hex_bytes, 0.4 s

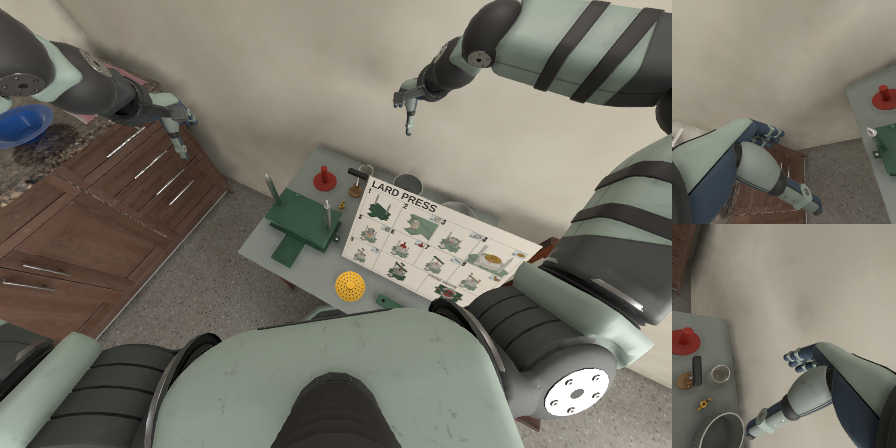R 168 388 483, -1 100 1, -14 -1 99, 81, tips 13 -10 103, 18 89 104, 3 90 105, -11 90 102. L -301 335 357, -1 100 1, 14 1 -99, 81, tips 13 10 103, 18 -89 104, 3 -89 105, -11 -90 102. Base. Head -8 64. Camera 738, 0 90 43, 100 0 0

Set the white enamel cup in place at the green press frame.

8488809518048027A202D80083B8138007D180D8007E08008007C68007AA81680A800800800000800800800800800800800800800800800800800800800800800
